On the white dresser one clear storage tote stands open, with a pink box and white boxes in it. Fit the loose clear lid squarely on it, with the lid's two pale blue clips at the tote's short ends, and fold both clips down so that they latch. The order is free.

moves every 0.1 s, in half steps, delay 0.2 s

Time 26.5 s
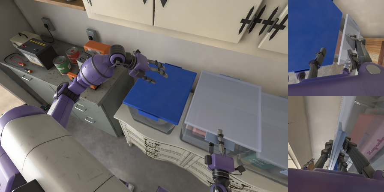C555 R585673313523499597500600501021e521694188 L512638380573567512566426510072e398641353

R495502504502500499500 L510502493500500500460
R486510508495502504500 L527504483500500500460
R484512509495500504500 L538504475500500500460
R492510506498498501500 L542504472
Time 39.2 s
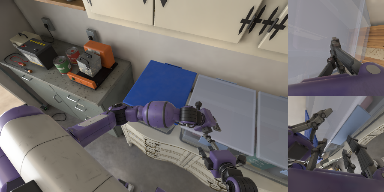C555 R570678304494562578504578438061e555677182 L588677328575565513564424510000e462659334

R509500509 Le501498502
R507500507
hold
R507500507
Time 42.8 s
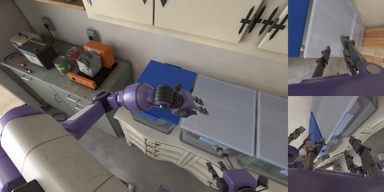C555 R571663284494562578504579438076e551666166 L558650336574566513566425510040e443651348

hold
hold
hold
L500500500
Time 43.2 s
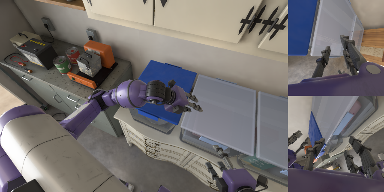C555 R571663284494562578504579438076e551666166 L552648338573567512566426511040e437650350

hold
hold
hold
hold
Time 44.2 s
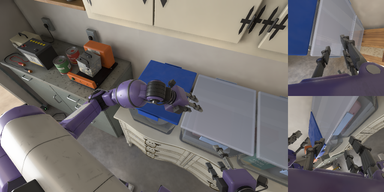C555 R571664284494562578504579438076e551666166 L552648338573567512566426511040e438650350

hold
hold
hold
hold
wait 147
done
